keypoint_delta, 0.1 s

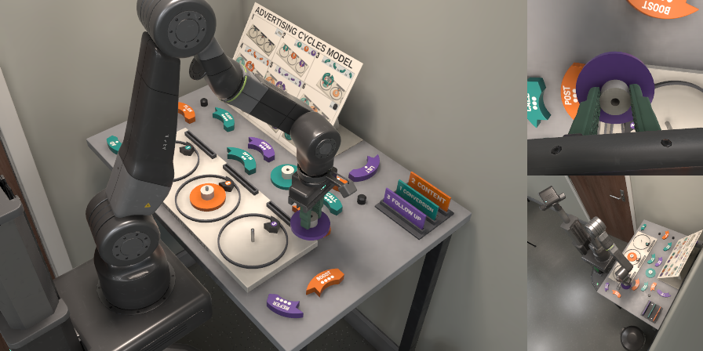R 100 942 877, 1 100 0, -63 0 -78, 30. Base. Camera 1040, 0 68 73, 100 0 0

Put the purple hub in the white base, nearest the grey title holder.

R442499499493501493506501508 B500500500
